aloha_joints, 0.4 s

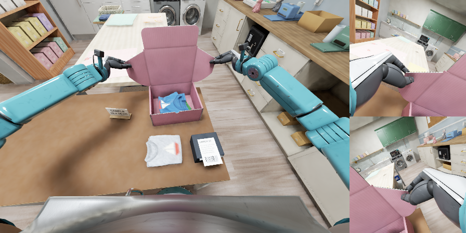R joints 58 42 -47 88 44 -34 91, 684 -186 1064, 42 80 -43, 89 -46 0, 0, tips 15 37 124, 17 50 125, 7 44 63. L joints 64 54 -62 105 20 -40 131, 645 215 1065, 56 -71 -43, -79 -62 0, 0, tips 15 -40 123, 17 -53 126, 6 -45 63. Torso joints 319. Base. Head 0 54. Camera 137 0 1364, 58 0 -81, 0 -100 0
[1.108, 0.949, -1.085, 1.827, 0.349, -0.706, 2.280, 0.00, 0.015, -0.040, 0.123, 0.017, -0.053, 0.126, 0.006, -0.045, 0.063, 1.018, 0.726, -0.813, 1.540, 0.774, -0.601, 1.595, 0.00, 0.015, 0.037, 0.124, 0.017, 0.050, 0.125, 0.007, 0.044, 0.063, 0.319, 0.000, 0.000, 0.000, -0.001, 0.950]

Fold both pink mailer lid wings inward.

[1.033, 0.854, -1.041, 1.974, 0.131, -1.052, 2.448, 0.00, 0.018, -0.050, 0.120, 0.019, -0.041, 0.121, 0.006, -0.045, 0.063, 0.874, 0.642, -0.695, 1.756, 0.337, -0.860, 1.924, 0.00, 0.017, 0.051, 0.119, 0.018, 0.043, 0.123, 0.007, 0.045, 0.063, 0.319, 0.000, 0.000, 0.000, -0.002, 0.949]
